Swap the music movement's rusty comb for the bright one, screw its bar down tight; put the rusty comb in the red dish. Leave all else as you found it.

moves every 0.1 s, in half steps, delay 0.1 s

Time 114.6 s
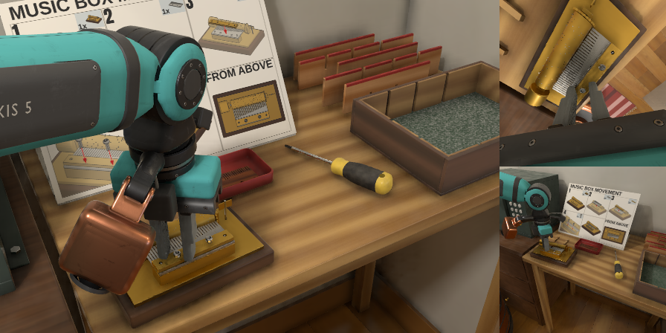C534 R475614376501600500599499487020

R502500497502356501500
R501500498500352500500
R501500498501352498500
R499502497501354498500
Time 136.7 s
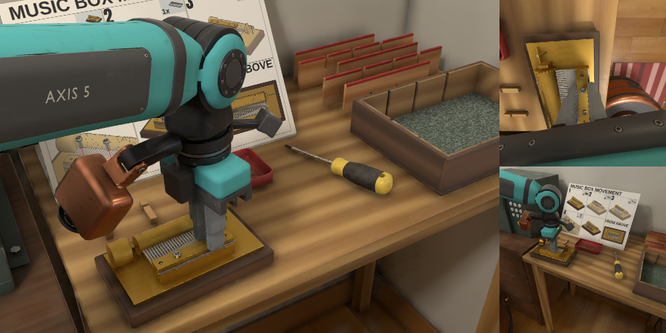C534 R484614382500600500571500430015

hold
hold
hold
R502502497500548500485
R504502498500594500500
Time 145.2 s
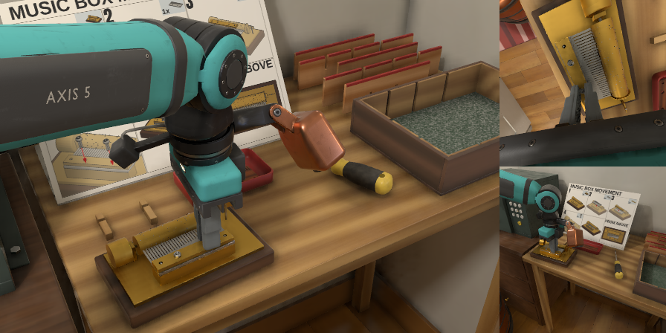C534 R484614382499600500467500594008

R502500497498646499500
R502500497498646499500
R502500497500646500500
R502500497500646500500
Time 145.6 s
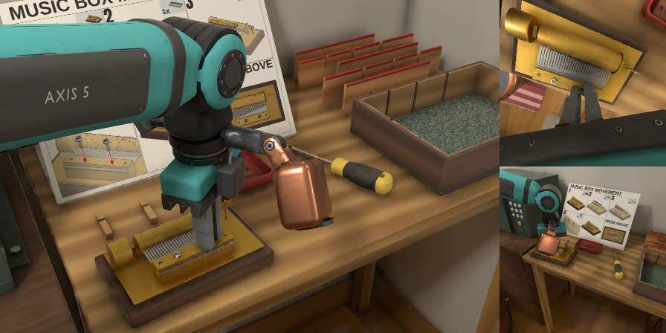C534 R484614382500600500548500588008

R502500497499646502500
R502500497499646502500
R502500497499648502500
R500500496499632502515
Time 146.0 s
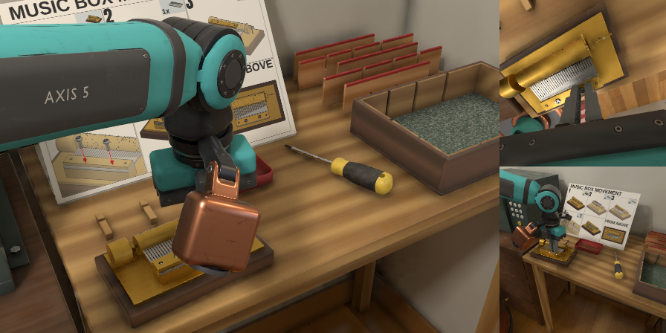C534 R484614382500600500597500523008

R500500496499554502507
R499500497499464502500
R501500498500392500500
R501500498500362500500
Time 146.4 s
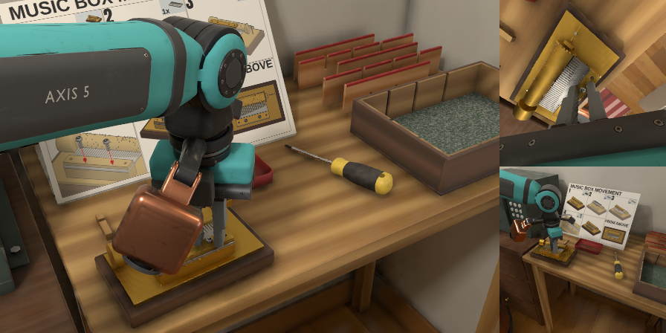C534 R484614381500600500600500498015

R502500497500354500500
R501502498500354500500
R501502498500354500500
R499502497500354500500
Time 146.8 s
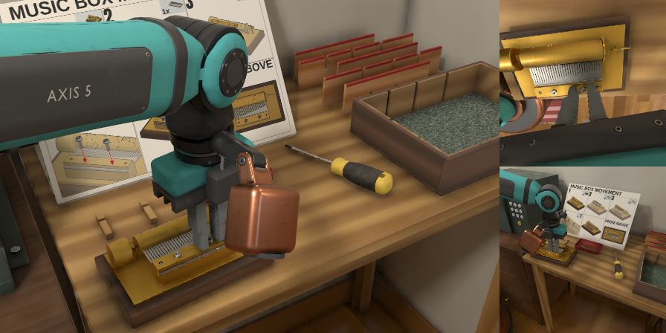C534 R484614382500600500577500564015

R500500496500354500500
R500500496502354501500
R502500497502354501500
R501500498502354501500
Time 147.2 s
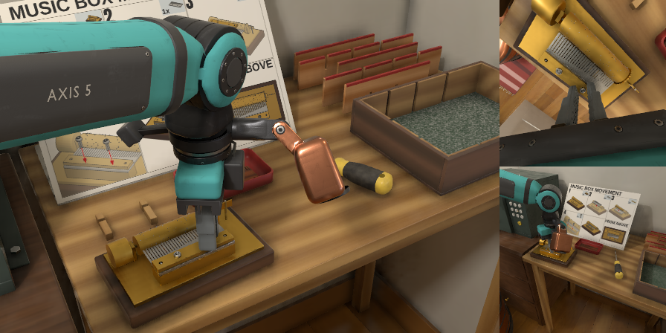C534 R484614381500600499494501600015

R501502498503354499500
R501502498503352499500
R502502497502352501500
R502500497500354500500
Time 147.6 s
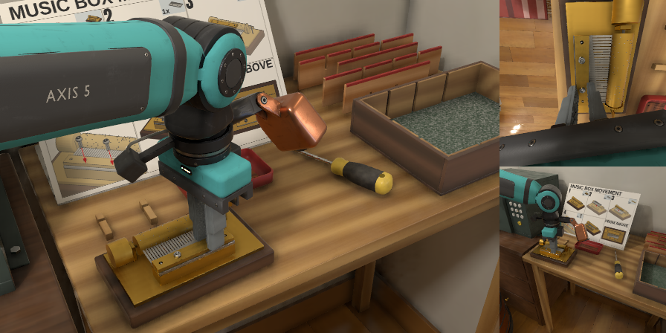C534 R484614382500600500422500562015

R502500497500354500500
R501500498502354501500
R501500498501354503500
R501500498501354503500
